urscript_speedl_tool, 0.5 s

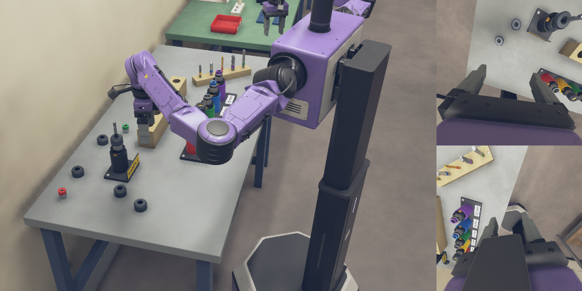R 241 852 1942, 0 100 0, 96 0 27, 54. L -200 855 1225, 0 100 0, 3 0 100, 94. Base. Camera 1125, 1 60 80, 100 -1 0

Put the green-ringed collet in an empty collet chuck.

speedl(in_tool([0.000, 0.000, 0.000, 0.00, 0.00, 0.00]), a=5) # right
rq_move(109) # right
speedl(in_tool([0.000, 0.001, -0.001, 0.00, 0.00, 0.00]), a=5) # left
rq_move(0) # left
set_base([0.110, -0.013, -0.472])
